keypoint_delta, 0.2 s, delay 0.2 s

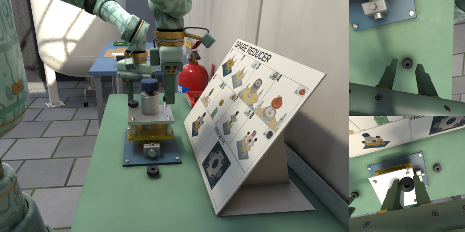R -8 213 635, 0 100 0, 9 0 -100, 26. L -112 295 843, 0 100 0, -95 0 30, 36. Base. Camera 1225, 1 38 92, 100 -2 0

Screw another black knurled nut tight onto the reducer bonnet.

R500500500503499475498499526 L498516521498501481504501519 B500500500
